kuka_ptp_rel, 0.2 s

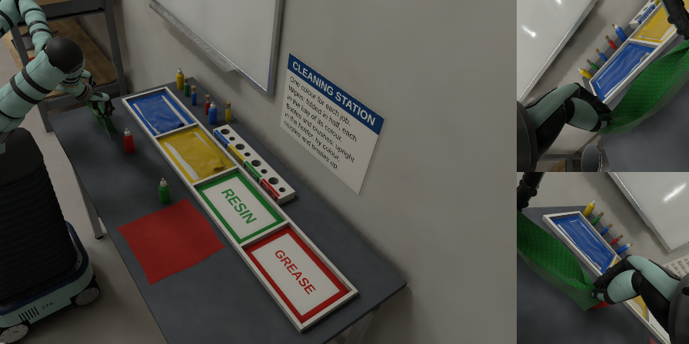R joints 143 52 -124 136 -136 66 -76, 441 -94 142, 0 1 -100, 100 -1 0, 2, tips 13 30 105, 18 44 106, 4 46 105. L joints 114 58 -92 135 88 -95 136, 444 82 141, 1 -1 -100, -100 1 -1, 0, tips 11 -34 104, 18 -44 106, 3 -48 105. Torso joints 170. Base. Camera 95 -1402 1066, 47 56 -68, 80 -60 7

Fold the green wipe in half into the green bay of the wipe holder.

R: PTP_REL {A1 1.23, A2 0.86, A3 0.28, A4 0.05, A5 1.89, A6 -0.19, A7 -1.50}
R: GRIP(0.0)
L: PTP_REL {A1 1.23, A2 0.59, A3 0.63, A4 -0.01, A5 1.82, A6 -0.04, A7 -0.73}
